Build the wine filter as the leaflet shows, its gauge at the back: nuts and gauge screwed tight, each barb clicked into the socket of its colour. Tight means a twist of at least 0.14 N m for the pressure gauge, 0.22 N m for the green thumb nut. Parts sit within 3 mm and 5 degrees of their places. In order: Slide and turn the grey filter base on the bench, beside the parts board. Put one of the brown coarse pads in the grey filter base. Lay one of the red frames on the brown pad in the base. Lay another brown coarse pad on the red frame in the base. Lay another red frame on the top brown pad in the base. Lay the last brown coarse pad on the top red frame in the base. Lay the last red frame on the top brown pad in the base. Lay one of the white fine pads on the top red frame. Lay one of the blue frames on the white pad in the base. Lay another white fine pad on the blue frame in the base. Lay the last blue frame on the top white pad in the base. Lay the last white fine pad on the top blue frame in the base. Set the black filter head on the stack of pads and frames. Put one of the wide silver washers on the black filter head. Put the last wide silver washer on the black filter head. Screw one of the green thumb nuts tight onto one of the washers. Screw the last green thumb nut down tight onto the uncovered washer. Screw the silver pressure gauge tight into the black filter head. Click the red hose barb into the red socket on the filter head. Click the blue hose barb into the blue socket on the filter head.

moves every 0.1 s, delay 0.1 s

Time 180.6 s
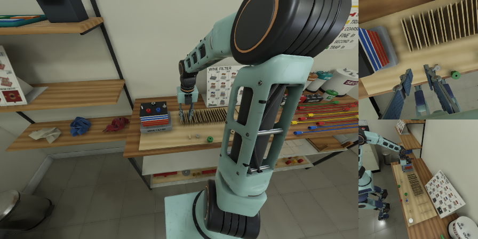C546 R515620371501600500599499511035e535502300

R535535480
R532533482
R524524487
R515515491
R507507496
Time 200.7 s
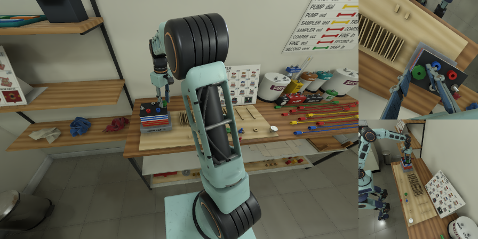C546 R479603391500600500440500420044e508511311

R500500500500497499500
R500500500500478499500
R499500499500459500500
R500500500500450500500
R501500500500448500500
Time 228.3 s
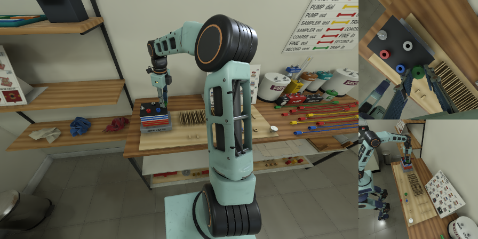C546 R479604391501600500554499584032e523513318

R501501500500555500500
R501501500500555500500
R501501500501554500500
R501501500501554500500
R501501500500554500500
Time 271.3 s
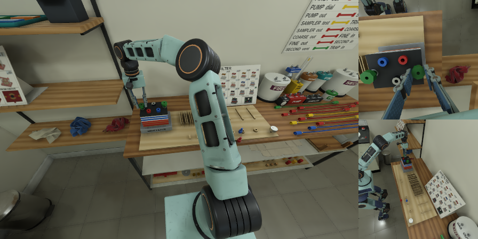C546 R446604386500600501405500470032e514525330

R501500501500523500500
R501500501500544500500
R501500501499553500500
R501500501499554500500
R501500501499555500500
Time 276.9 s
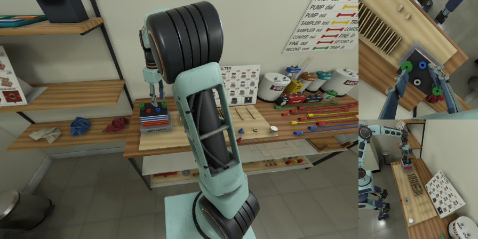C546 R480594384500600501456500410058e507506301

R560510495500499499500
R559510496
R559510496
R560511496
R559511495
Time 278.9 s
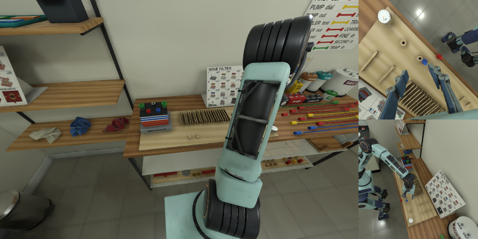C546 R610618374500600499460499409058e553517319

R558514496
R559514495
R556514496
R552513496500499499500
R539510497
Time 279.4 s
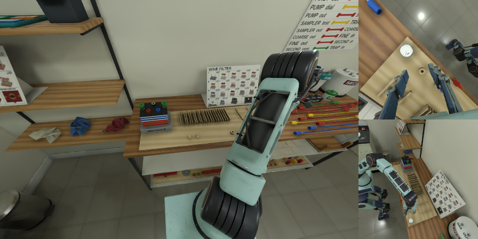C546 R642626371500600498460499408058e574533324

R525506498
R511502499
R503501500
R500500501501500500500
hold
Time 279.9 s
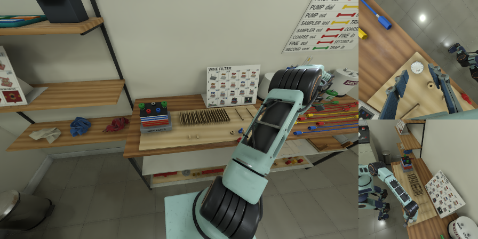C546 R651628370501600499460499408058e579538324

hold
R500505501
R500512502500500499500
R500520502
R500524501
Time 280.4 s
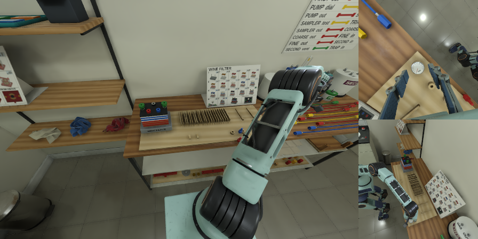C546 R651631371501600499461500408058e579540325

R501521500
R501513500
R500506500
hold
hold
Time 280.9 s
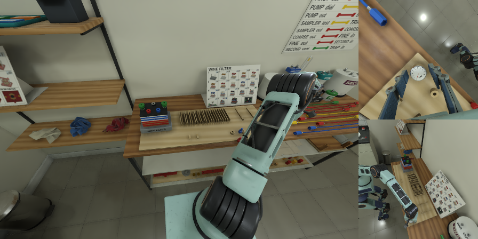C546 R651639371501600499461500408058e580542326

R500499500500500500460
R500499500500500500460
R500500500500500500460
R500500500500500500460
R500500500500500500490
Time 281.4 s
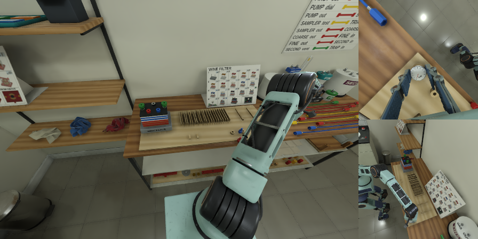C546 R651639371501600499461500408041e580542326

R500500500500500500490
R500500500500500500490
hold
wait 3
R499495500500499500500
R496490499500497500500
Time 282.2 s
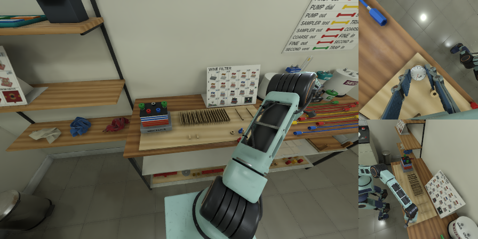C546 R651638371501600499461500408040e580542326

R487484498500490500500
R478481496500482500500
R468480495500474500500
R461483494499468500500
R458485493499466500500
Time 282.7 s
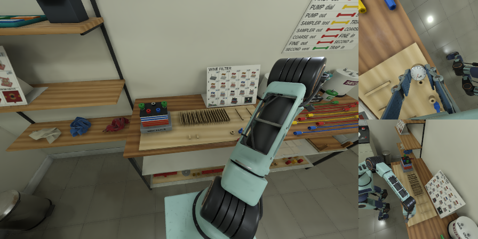C546 R638629369502600500498500400040e570527321

R457486494499465501500
R457486495499465501500
R457486496499466501500
R458486496499466501500
R457487497499466501500
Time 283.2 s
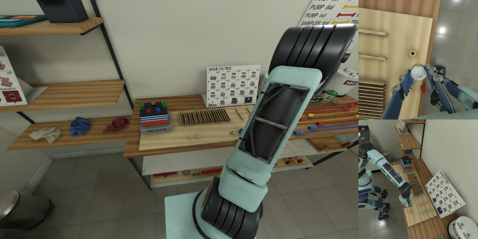C546 R615622366502600500560499420040e558512310

R457487498499465501500
R457487498499465501500
R457488499499466501500
R457488500499466500500
R457488500499466500500
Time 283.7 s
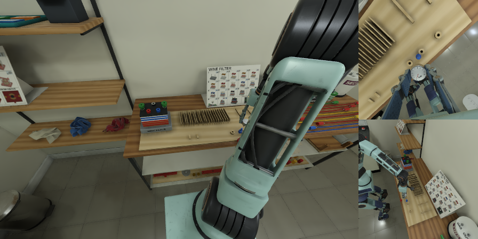C546 R591615365502600500596498474040e549504300

R457489500499466501500
R457489502499466501500
R458489503500466501500
R457489503500466501500
R457489503500465501500
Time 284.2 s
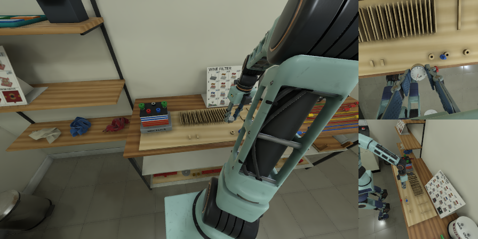C546 R567609366501600500593499538040e542499292

R457489504499466500500
R457489505499466500500
R457489506500466501500
R457489506500466501500
R457489507500466501500
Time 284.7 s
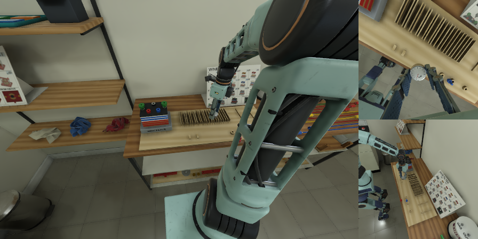C546 R544603369501600500550500587040e537498289

R457489508500466501500
R456489509500466501500
R455489509499466501500
R455489510500465501500
R456489511500465501500
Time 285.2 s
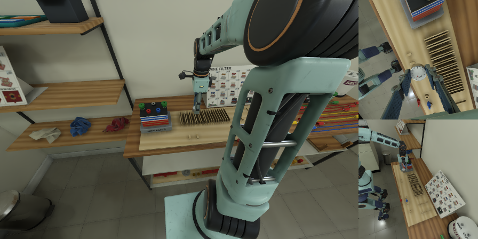C546 R520597374501600499487501599040e534499292

R456489511500466501500
R456490512500466501500e498508518
R456490513501466501500
R456489514501466501500
R455489514500466501500
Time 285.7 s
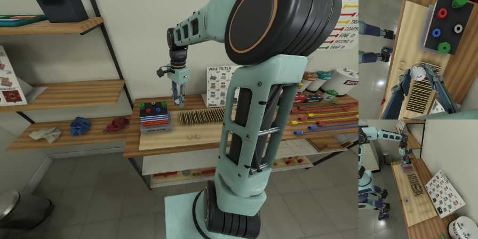C546 R495591380501600499429501570040e531503303

R455490514500465500500
R456495515500465501500
R456500516501467501500
R457507517501468501500
R461511515501470501500
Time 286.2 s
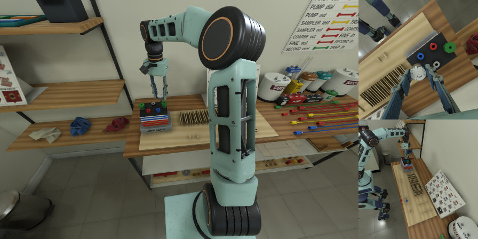C546 R471590389501600499401501514040e523513319

R470511512500477501500
R481507508501485501500
R491503503501493501500
hold
hold
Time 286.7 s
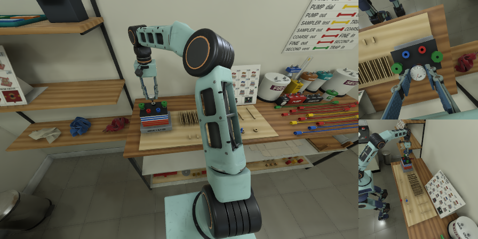C546 R462593392500600500401500488040e518520325

hold
hold
R500503503
R500507506
R500509508
R499508507
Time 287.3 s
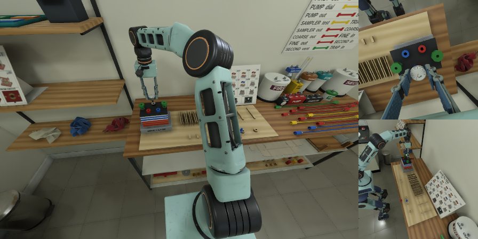C546 R462595394500600499401500489040e518521327

R499506503
R500505501
R500505500
R500507500
R500507500
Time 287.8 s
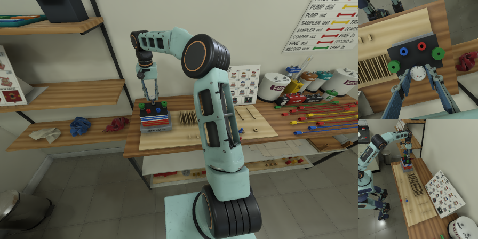C546 R462599395500600499401500489040e517523328

R501505500
hold
hold
hold
R500500500
hold
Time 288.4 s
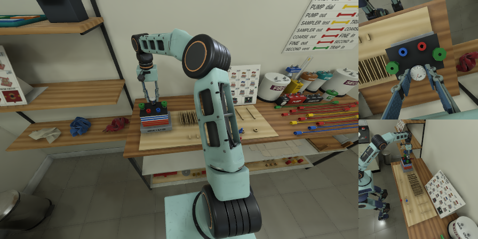C546 R462601395500600499401500489040e518523328

R500502500
R500503500500504499500
R501502500500523499500
R501502500500544499500
R501502500500554499500
R501503500499555499500
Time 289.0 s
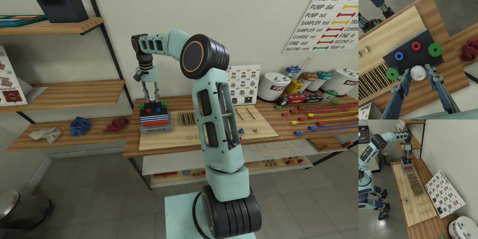C546 R462601396500600500405500532040e515522326

R501503500499556499500
R501503500499556499500
R501503500499555499500
R501503500499556499500
R501503500499556499500
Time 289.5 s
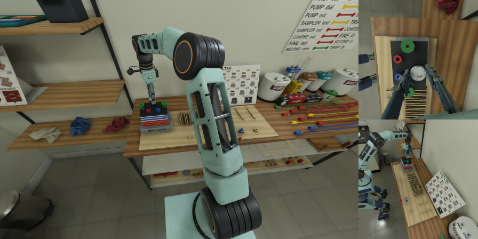C546 R462601396500600501479499598040e510519323

R501503500498556499500
R501503500498557499500
R501503500498557499500
R501503500498556500500
R501503500498556500500
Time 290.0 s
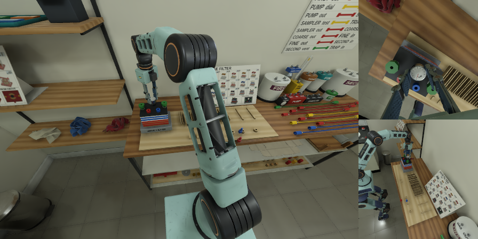C546 R462601396501600501574499567040e505519320

R501503500498556500500
R501503500499556500500
R501504499500557500500
R501504500500556500500
R501504500500556500500
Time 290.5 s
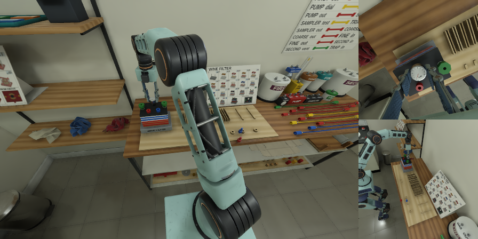C546 R462601396501600500595499470040e500519318

R501504500500556500500
R501504500500556500500
R500504500500556500500
R500504500500556500500
R500504500499557499500
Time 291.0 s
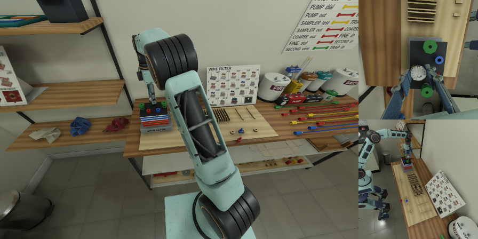C546 R462601396500600500523500403040e495520316

R500504500499557499500
R500504500499552499500
R500504500499532499500
R500504500499511500500
hold
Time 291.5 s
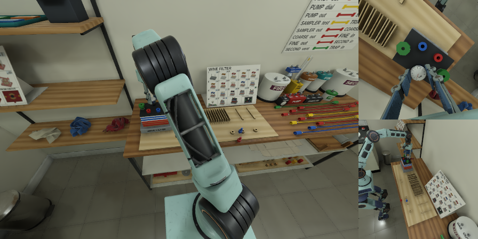C546 R462601396501600500445500416040e492521314

R500504500500501500500
hold
hold
R500504501499500500515
R500504501499500500510
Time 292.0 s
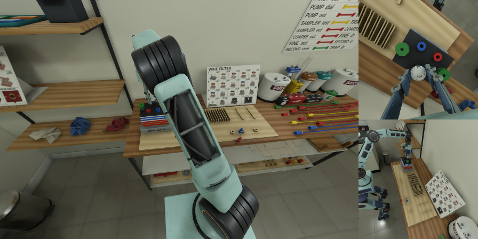C546 R462601396501600500444500417041e492521314

hold
hold
R500500499501496500500
R500500500501477500500
R500500500500457500500
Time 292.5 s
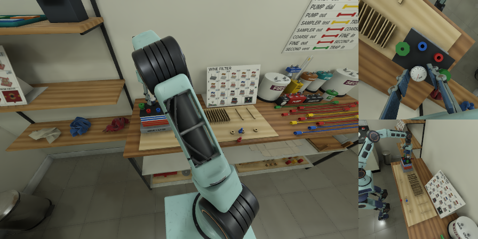C546 R462602395501600500457500410050e492521314

R501499500500447500500
R500500500500444501500
R500500500500445501500
R500500500500445500500
R500500500500445500500
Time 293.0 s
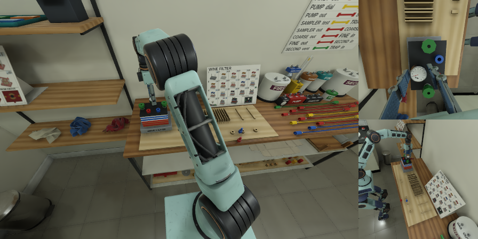C546 R462602395501600500555499417050e497519316

R500499500500445501500
R500500500500445501500
R500500500500445500500
R500500500500445500500
R500500500500445500500
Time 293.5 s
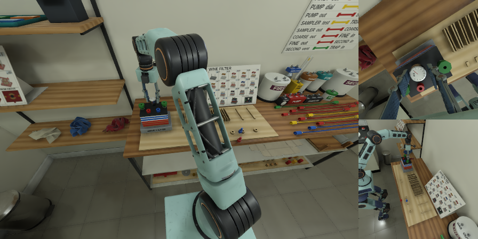C546 R462602396501600500600499505050e503519319

R500500500500445500500
R500500500500445501500
R500500500500445501500
R500500500500445500500
R500500500500445500500
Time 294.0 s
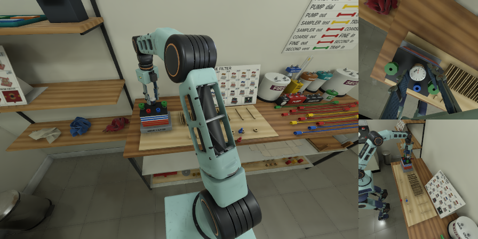C546 R462602396501600500545500589050e507520322

R500500500500446500500
R500500500500445500500
R500500499500444501500
R500500500500445501500
R500500500500445500500
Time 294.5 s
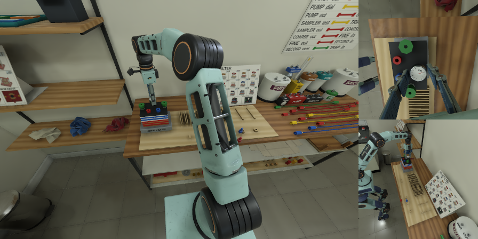C546 R462602395500600499447501585050e512521325

R500500500500445500500
R500500500500445501500
R501500500500445501500
R500500500500449500500
R499500500500468500500
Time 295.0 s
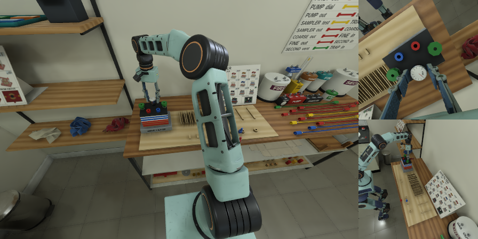C546 R462602395501600499400501498050e516523328

R500500500
hold
R500500500500500500460
R500500500500500500460
R500500500500500500460
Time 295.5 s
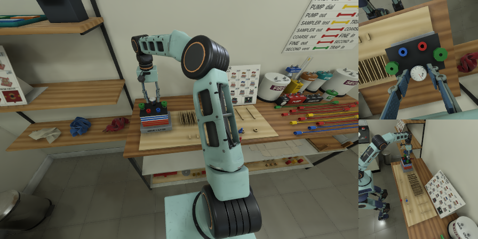C546 R462602395501600499401501488043e517523328

R500500500500500500460
R501500500500500500490
R501500500500500500490
R501500500500504500490
R501500500500524500500
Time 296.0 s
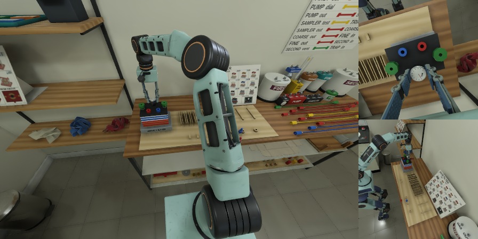C546 R462602395501600499400501490040e517523328

R501500500500544500500
R501500500500554499500
R501500500500555499500
R501500500500556499500
R501500500500555499500
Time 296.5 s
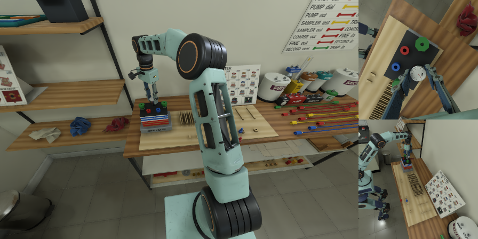C546 R462602395500600500434500575040e513521325

R501501500499555499500
R501501500499556499500
R501501500499556499500
R501501500499555499500
R501501500499554499500
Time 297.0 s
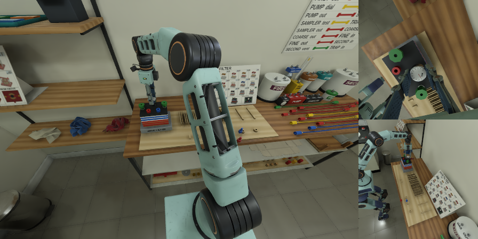C546 R462602396500600501532499595040e508519322

R501501500498555499500
R501501500498556500500
R501501500499555500500
R501501500499555500500
R501501500499555500500
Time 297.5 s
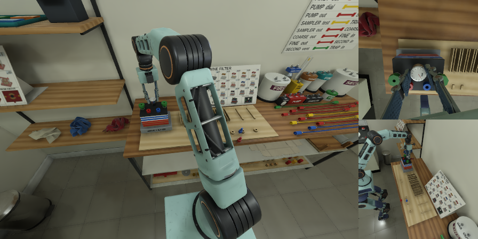C546 R462602396501600500598499521040e503519319

R501501499499555500500
R501501499500555500500
R501501499500555500500
R501502500500555500500
R501502500499555499500
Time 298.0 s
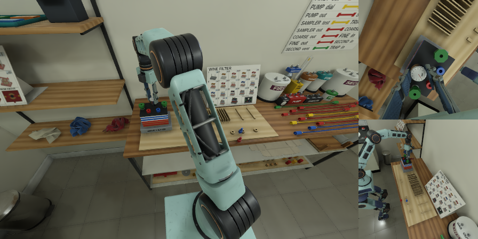C546 R462602396500600500567500426040e498519317

R500502500499556499500
R500502500499555499500
R500502500499555499500
R500502500499555499500
R500502500499551499500
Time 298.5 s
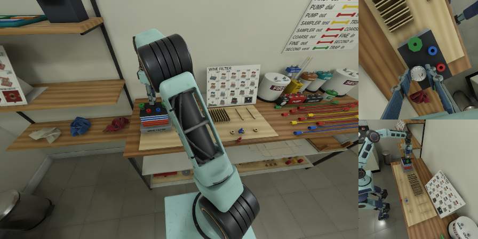C546 R462602396500600500470500405040e493520314

R500502500499532499500
hold
hold
R500502500499500500500
hold
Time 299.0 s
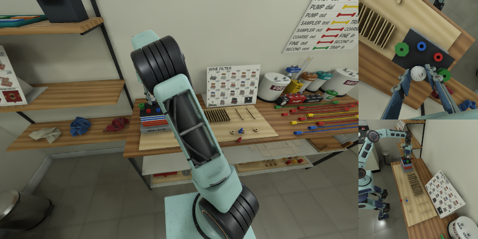C546 R462602396501600500444501417040e491521314

R500502500499499500515
R500502500499499500510
hold
hold
R500500500500496500500
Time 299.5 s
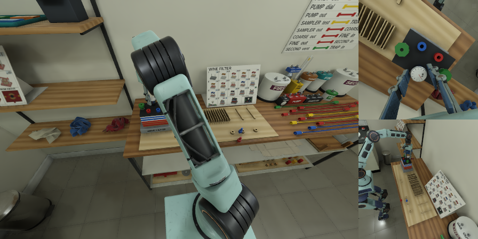C546 R462602395501600500444500417050e491521314

R500500500500477500500
R500500500500456501500
R500499500500446501500
R500499500500445500500
R499499500500445500500
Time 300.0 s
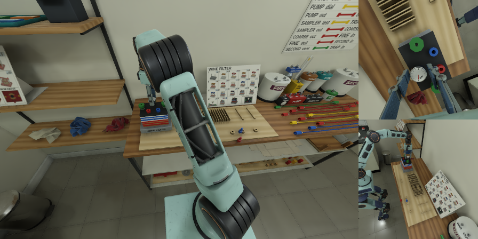C546 R462602395501600500516499401050e495520316

R500500500500445501500
R501500500500444501500
R500500500500445501500
R499500500500445500500
R500500500500445500500
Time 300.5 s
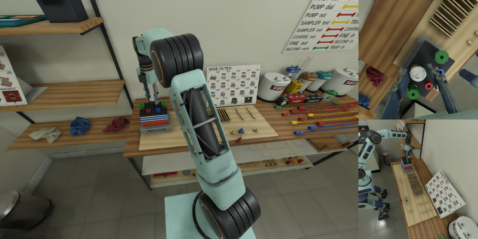C546 R462602395501600500594499465050e500519318

R500500500500446501500
R500500500500445501500
R500500500500445500500
R500500500500445500500
R500500500500445501500
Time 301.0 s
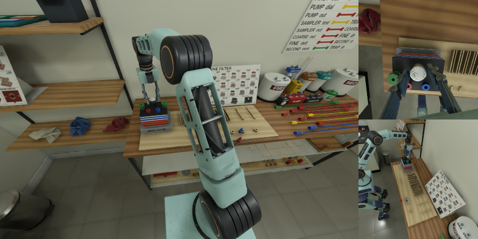C546 R462602396501600500578500563050e505520321

R500500500500445501500
R500500500500444500500
R500500500500445500500
R500500500500445501500
R500500500500445501500
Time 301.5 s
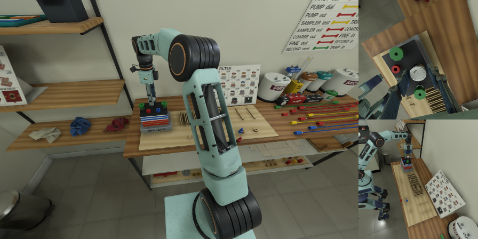C546 R462602396501600499485501599050e510520324

R500500500501445500500
R500500500501444500500
R500500500500445501500
R501500500500445501500
R501500500500445500500
